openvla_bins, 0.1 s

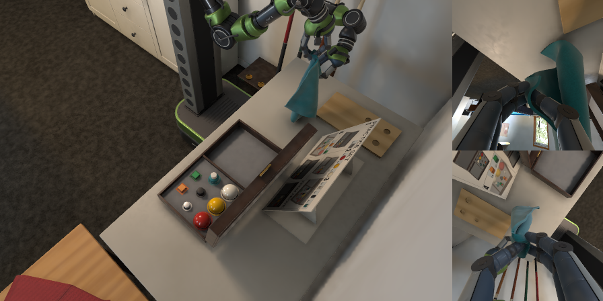R 288 -326 1060, 3 50 86, -99 -9 8, 0, tips 0 -12 144, 12 4 147, -12 3 147. L 352 -306 1268, -63 50 60, 21 85 -49, 0, tips 0 8 146, 12 -5 147, -12 -4 146. Base. Camera 1120, -3 -50 -86

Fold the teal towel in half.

129 130 130 128 128 128 0 128 128 128 128 128 128 128 128 128 136 118 124 131 136 120 0 128 128 128 128 128 128 128 128 128 128 128 128
